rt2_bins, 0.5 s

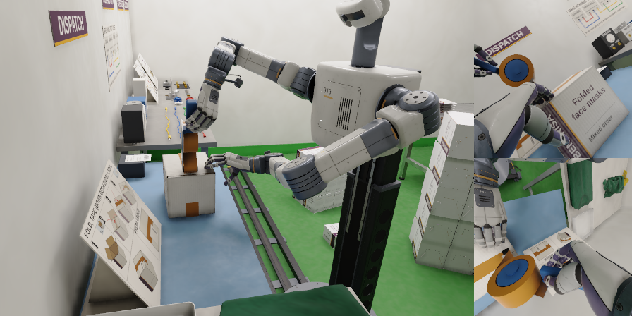R 506 -246 368, 48 -49 -73, 11 85 -51, 16, tips 16 30 125, 22 62 126, 4 60 126, -13 59 121, -27 57 108. L 391 -299 149, 54 -43 -72, -56 45 -69, 83, tips 15 3 124, 21 -95 125, 4 -96 125, -12 -97 122, -27 -96 107. Base. Camera 924 755 702, -47 -80 -38, -87 49 3

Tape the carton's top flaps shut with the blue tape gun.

0 133 148 135 110 133 128 253 128 128 128 128 128 128 128 128 128 128 129 128 128 128 128 128 128 128 128 128 128 74 128 128 128 127 127 128 127 127 128 128 128 128 128 128 128 128 128 128
